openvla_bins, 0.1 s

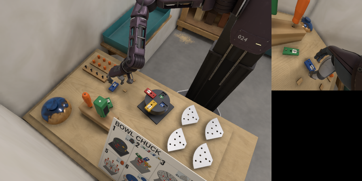R -99 -43 901, -1 51 86, -98 -19 11, 40, tips 12 13 104, 20 66 105, 5 65 105, -8 34 55, -18 33 50. Base. Camera 854, 2 -51 -86

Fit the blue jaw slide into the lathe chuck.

124 127 132 128 135 141 128 128 128 128 128 128 128 128 128 128 128 128 128 128 128 128 128 128 128
